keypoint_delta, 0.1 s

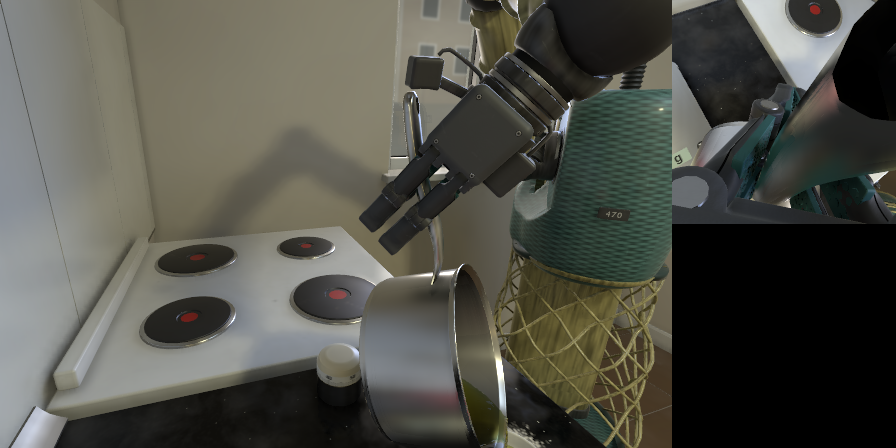R 54 108 335, -57 77 28, 45 1 89, 2. Camera 361, 0 31 95, 100 -1 0

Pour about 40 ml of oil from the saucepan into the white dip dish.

R496497503507505501502505493
